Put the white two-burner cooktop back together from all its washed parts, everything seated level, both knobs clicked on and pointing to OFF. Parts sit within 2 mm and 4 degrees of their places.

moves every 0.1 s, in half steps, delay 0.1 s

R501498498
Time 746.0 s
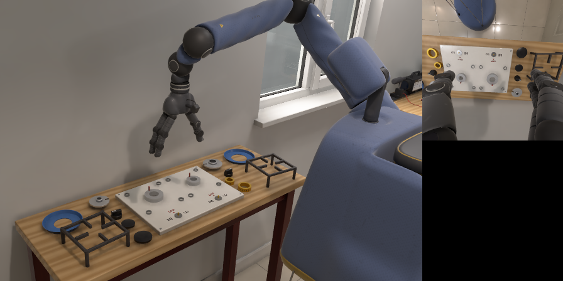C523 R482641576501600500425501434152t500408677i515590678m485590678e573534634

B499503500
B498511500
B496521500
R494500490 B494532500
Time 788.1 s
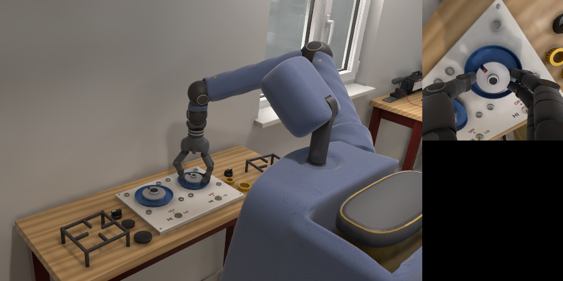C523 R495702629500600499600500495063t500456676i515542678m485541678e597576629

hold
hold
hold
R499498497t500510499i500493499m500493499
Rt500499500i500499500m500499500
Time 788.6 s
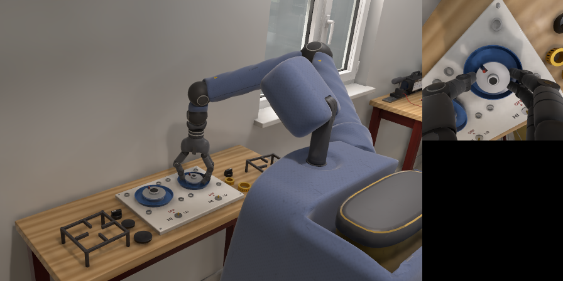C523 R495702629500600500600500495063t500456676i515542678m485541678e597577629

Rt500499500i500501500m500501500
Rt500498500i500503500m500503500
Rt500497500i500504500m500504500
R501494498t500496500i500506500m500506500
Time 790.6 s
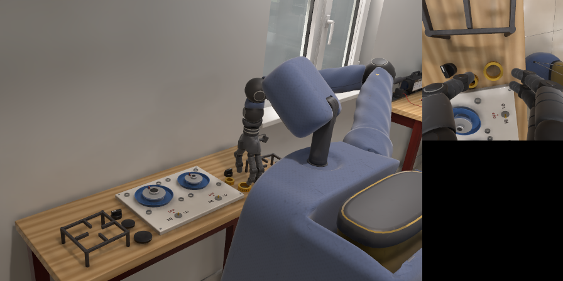C523 R547698631500600500546500411076t500450677i515548678m485548678e652587623

R500498496
R499498497
hold
hold
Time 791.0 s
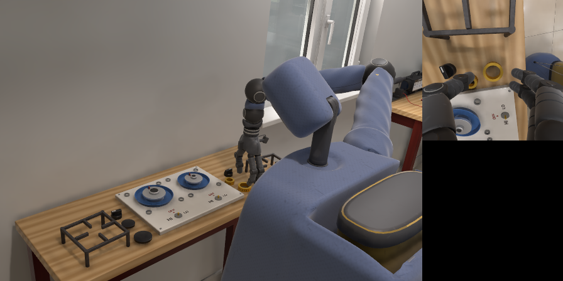C523 R547698631500600500546500411076t500450677i515548678m485548678e652587623

R498512495t500503500i500497500m500498500
R498526492t500505500m500496500
R499534493t500502500m500498500
R500534496t500507499i500495499m500495499
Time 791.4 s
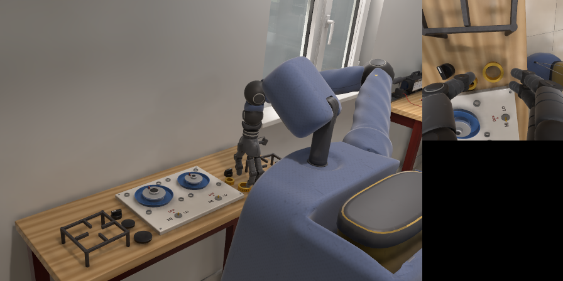C523 R547702630500600500546500411070t500453677i515546678m485546678e650589624

R501530498t500499500i500499500m500499500
R500524496i500501500m500501500
R500512496
Rt500499500
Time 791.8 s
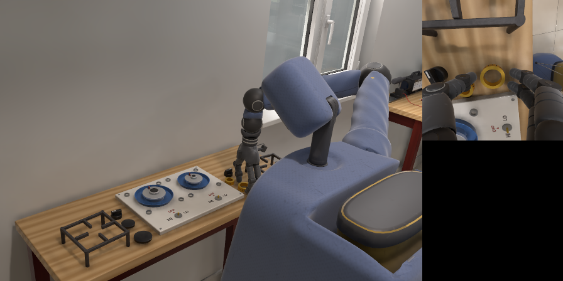C523 R547708630500600500546500411069t500453676i515545678m485545678e650591625

hold
hold
Rt500508500i500492500m500492500
Rt500512500i500488500m500488500
Rt500512500m500488500
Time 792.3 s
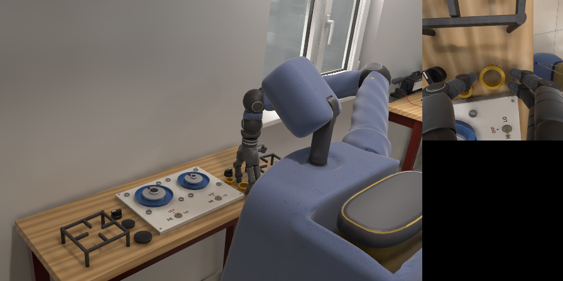C523 R547708630500600500546500411062t500457677i515542678m485542678e650591625

Rt500512500i500488500m500488500
Rt500498500i500489500m500488500
Rt500502499i500499500m500499500
Rt500510497i500497498m500497498
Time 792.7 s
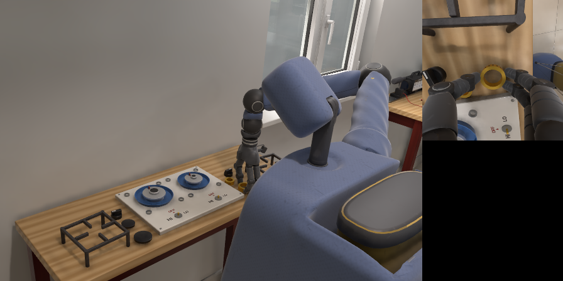C523 R547708630500600500546500411047t500462677i515532678m485531678e650591625

Rt500518496i500495498m500495498
Rt500518496i500491498m500492498
R501496498i500490498m500490498e505498498
R501494498t500515496i500489498m500489498
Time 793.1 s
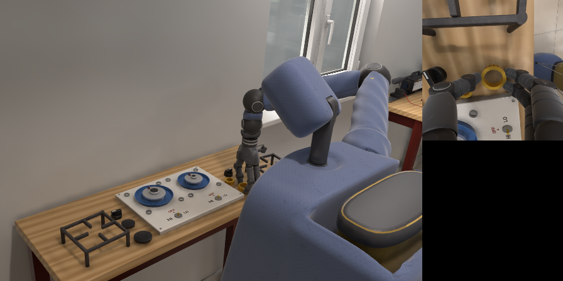C523 R547708630500600500546500411044t500467676i515534678m485533678e650591625

R499490497
R497476496
R497456496500502500500
R485430490
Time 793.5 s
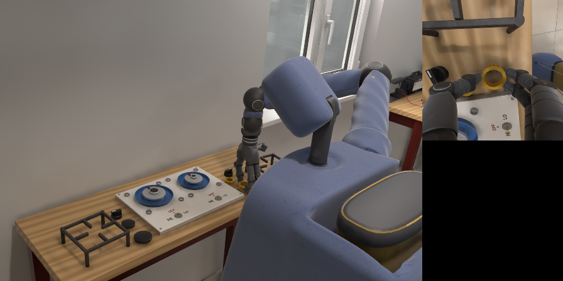C523 R547704630500600500546500411044t500467676i515534678m485533678e650589625

R463408480500504500500e476454494
R434406471500508500500e446440499
R407424462500510500500e413444506
R388452454500510500500e392452511
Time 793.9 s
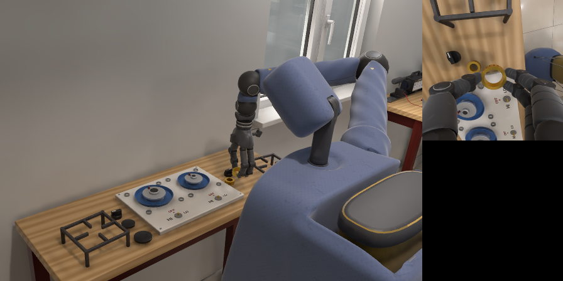C523 R533686625500600500541500409044t500467676i515534678m485533678e639577624

R380474452498510499500e381462511
R377486450500510500500e374472510
R377494450499510502500e377482505
R376496448499512502500e375488501
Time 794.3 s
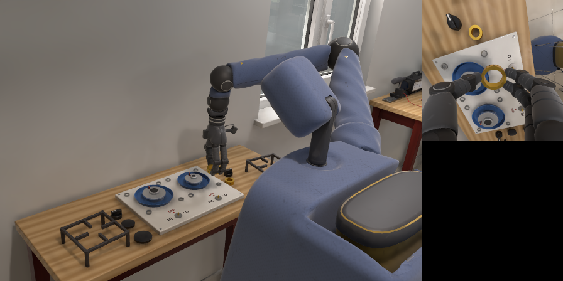C523 R510683616501600500535500406044t500467676i515534678m485533678e618571626

R378496449499512502500e377494498
R375498449501510503500e375498492
R373500448501510503500e376502486
R383506451499510502500e382508483
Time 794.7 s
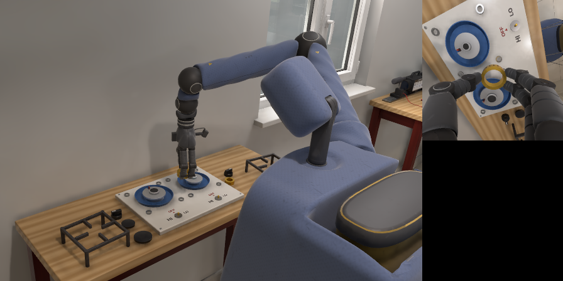C523 R480683605501600500526500403044t500467676i515534678m485533678e582567624

R387514453499508502500e388514481
R412524465501506503500e412520487
R452534479e449528498
R481530492e479526505
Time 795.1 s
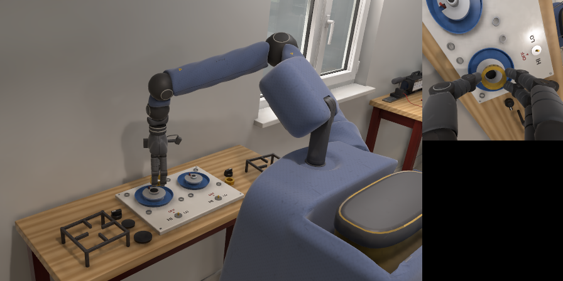C523 R461689597501600500521500402044t500467676i515534678m485533678e562570620

R498518499e496520507
R501506498e502510505
R502502496
R499500497
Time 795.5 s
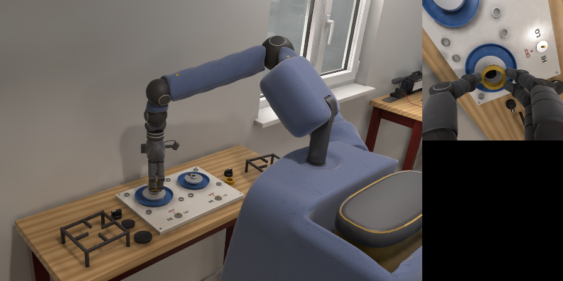C523 R460692597500600500522500402044t500467676i515534678m485533678e561572621

hold
hold
R501498498
hold
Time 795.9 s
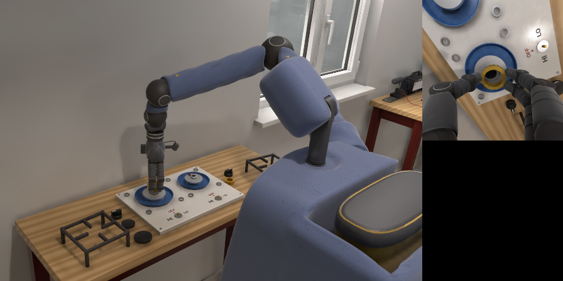C523 R460692597500600500522500402044t500467676i515534678m485533678e561572621

hold
hold
R498502504
R495508509
R497512505
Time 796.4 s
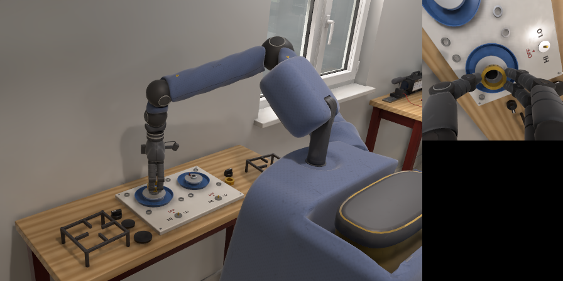C523 R460694599500600500522500402044t500467676i515534678m485533678e561573621

R500514500
R502514496
R500514496
R499508497
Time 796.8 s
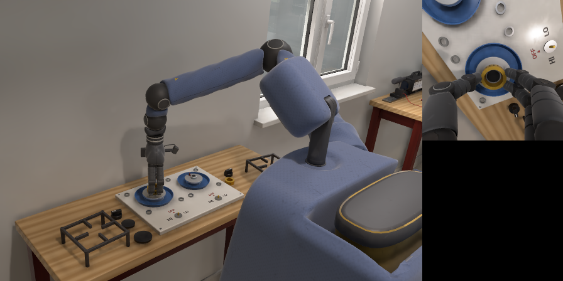C523 R460697599500600500522500402044t500467676i515534678m485533678e560575622

R499502497
hold
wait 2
R499498497t500507499i500494499m500494499
Rt500499500i500499500m500499500
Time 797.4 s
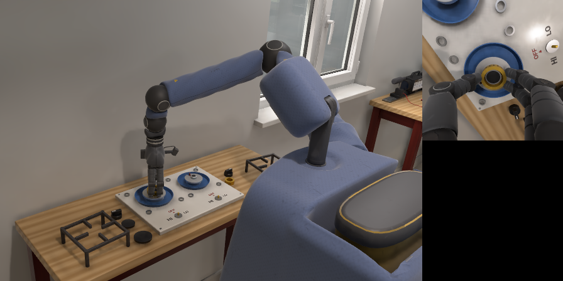C523 R460698599500600500522500402044t500467676i515534678m485533678e560576622

R499498497t500499500i500501500m500501500
Rt500498500i500503500m500503500
Rt500497500i500504500m500504500
R501494498t500492500i500509500m500509500
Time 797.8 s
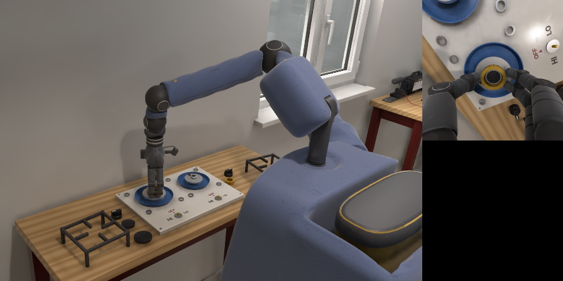C523 R459698599500600500522500402050t500463677i515536678m485535678e560576622

R506478501t500490500i500512500m500511500
R517460507500496500500t500493500i500507500m500508500
R548456525500490500500i500502500m500503500e555476507
R578464544500482500500e586476514
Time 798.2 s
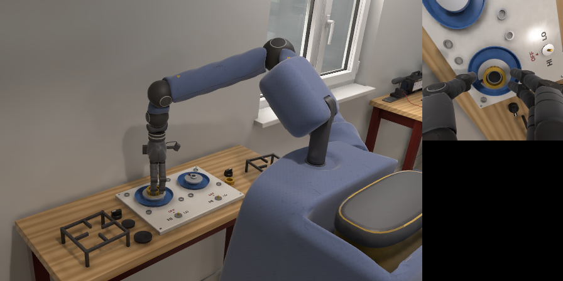C523 R465692602500600500525500403068t500455677i515546678m485545678e567572623

R600474558500476500500e606486518
R609484563501472498500e612496519
R609494563501468498500e610502515
R608496562501466498500e610504511
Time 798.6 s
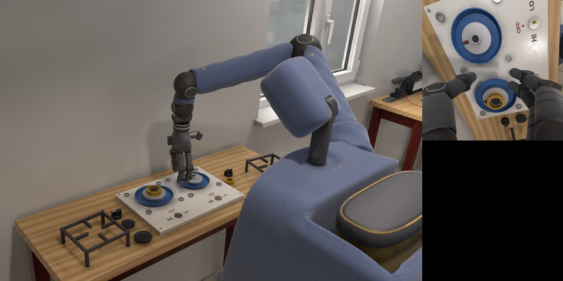C523 R485689614499600500542500409068t500454677i515545678m485545678e585570626

R608498562501468498500e609510508
R611498564501468498500e612510503
R611500564501468498500
R609502563501470498500
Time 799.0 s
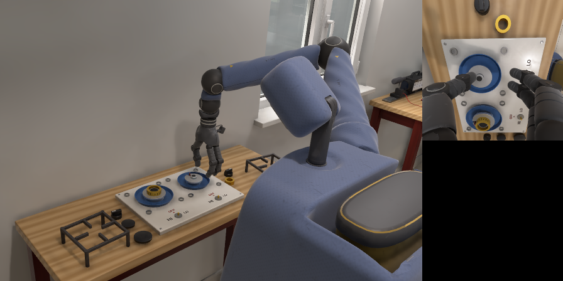C523 R512689630499600500565500424068t500454677i515545678m485545678e617572627

R604510560501474498500e595526496
R590518552501480498500e578524494
R557528533504488497500
R526534514
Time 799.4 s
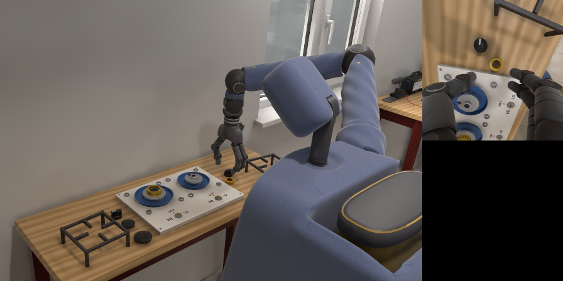C523 R530692640499600499576500435068t500454677i515545678m485545678e632576625

R508526502501500498500
R501512498
R499502497
hold
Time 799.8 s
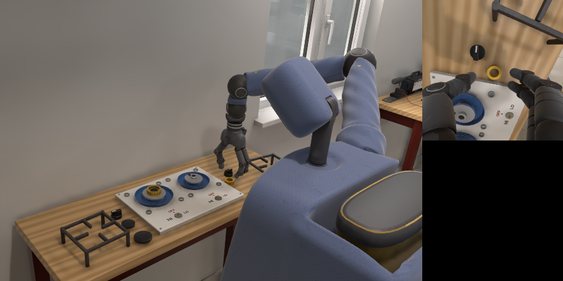C523 R532698641500600500576500435068t500454677i515545678m485545678e635579626

R499498497
hold
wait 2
R500510491t500505500i500495500m500495500
R501524485
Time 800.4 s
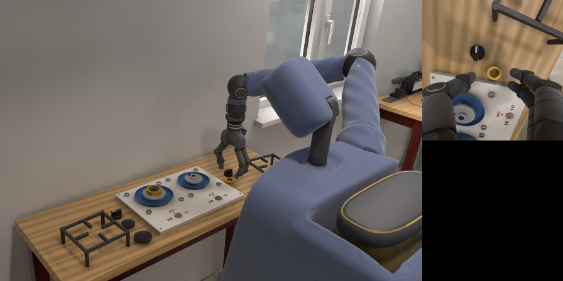C523 R532698641500600500576500435068t500454677i515545678m485545678e634579626

R501528489t500505500i500495500m500495500
R500528496i500498500m500498500
R502530496t500508498i500494499m500494499
R502528496t500501500i500498500m500499500e493512505
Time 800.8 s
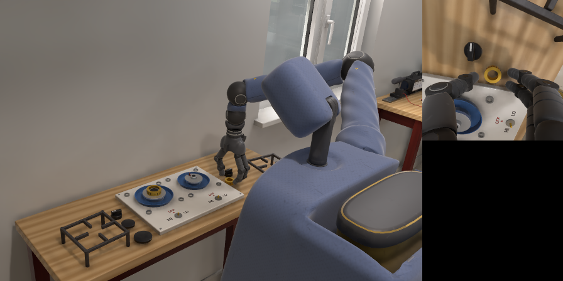C523 R532706640500600500576500435055t500462676i515539678m485539678e633583628

R499516497t500498500
hold
Ri500501500
hold
Rt500504500i500496500m500496500
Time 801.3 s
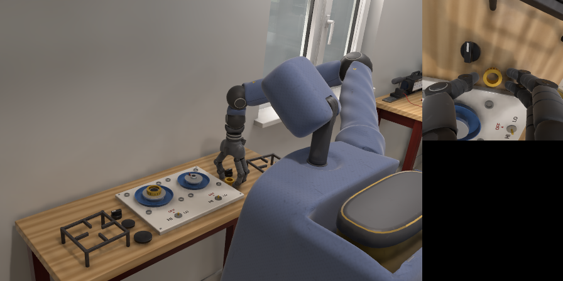C523 R532708640500600500576500435056t500460676i515538678m485538678e633583628

Rt500512500i500488500m500488500
Rt500512500
Rt500512500i500488500m500488500
Rt500499500i500488500m500488500
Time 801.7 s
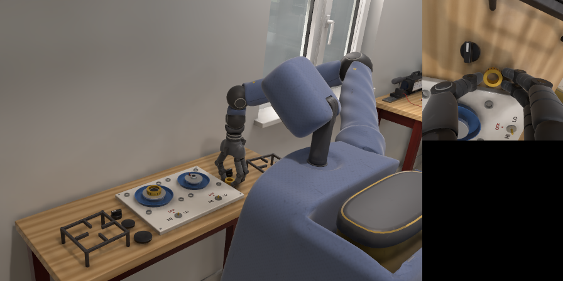C523 R532708640500600500576500435033t500472677i515527678m485527678e633583628

Rt500501500i500499500m500496500
Rt500507498i500498499m500498499
Rt500516496i500496498m500497498
Rt500518494i500491497m500492497
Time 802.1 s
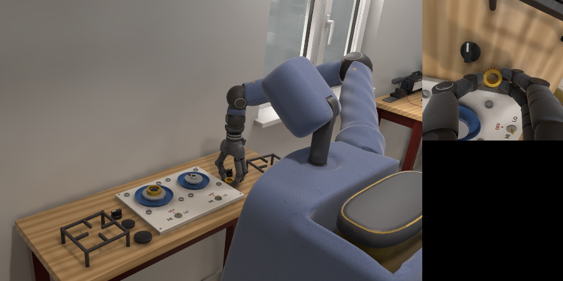C523 R532708640500600500576500435031t500472677i515525678m485525678e633583628

Rm500490497
R502496496i500488496m500488496
R502492496t500515495
R499486497
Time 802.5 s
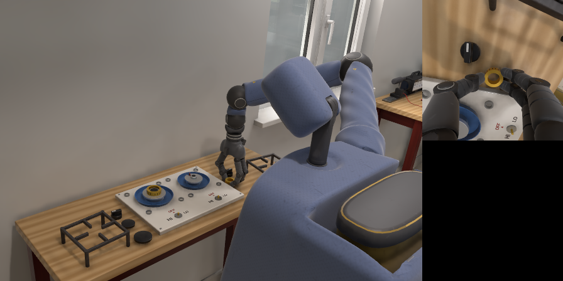C523 R532708640500600500576500435029t500474676i515525678m485526678e633583628

R497470496
R496452495500504500500
R485428494500518500500
R472412489500536500500e482464491
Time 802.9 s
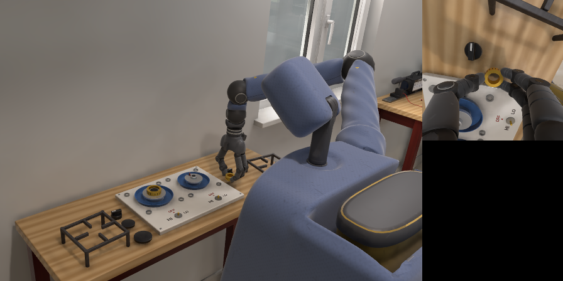C523 R532701640500600500574500433029t500474676i515525678m485526678e634581627

R443418483500548500500e455460494
R416432475500556500500e425466501
R398462471498560499500e404478506
R394486469500560500500e398492509
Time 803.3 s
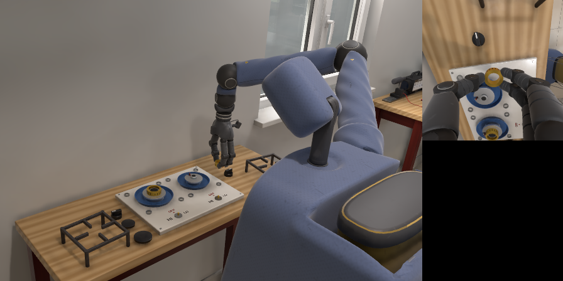C523 R517685636500600500545500410029t500474676i515525678m485526678e625573626

R398504471500552500500e402502509
R412512474499540502500e414512509
R444522482499524502500e443518508
R474528489501510503500
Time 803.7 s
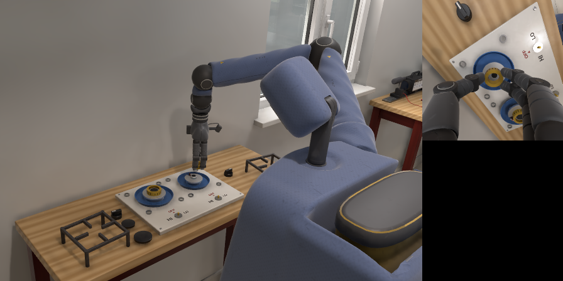C523 R497687631501600500511500401029t500474676i515525678m485526678e603572627

R493522496
R499512497
R499502497
R499500497
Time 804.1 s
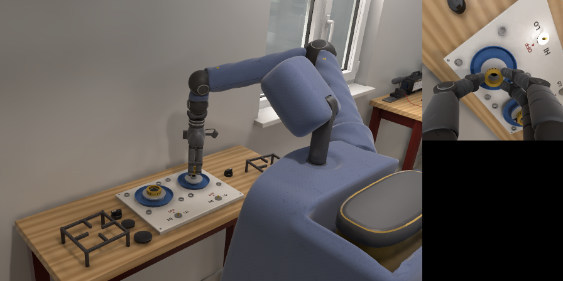C523 R495692631500600500508500400029t500474676i515525678m485526678e599574629

hold
hold
hold
R500510496
R501522494
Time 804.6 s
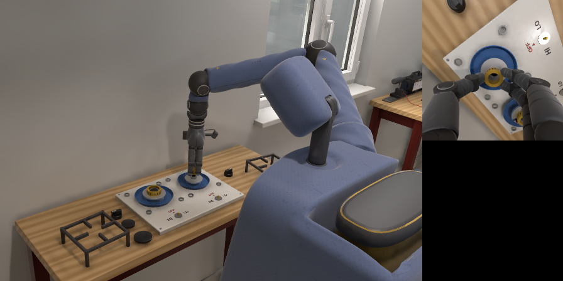C523 R495693631500600500509500400029t500474676i515525678m485526678e599575629

R501524494
R502518496
R501510498
hold
